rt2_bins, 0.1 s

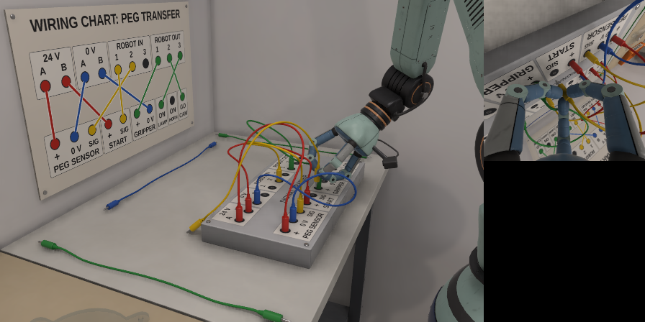R 289 -226 85, 60 39 -70, 51 49 71, 9, tips 0 -12 131, 12 6 132, -11 5 132. Base. Camera 139 612 436, 33 -87 -36, -94 -35 -1

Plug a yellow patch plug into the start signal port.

0 128 128 128 128 128 128 255 128 128 128 128 128 128 128 128 128 128 128 128
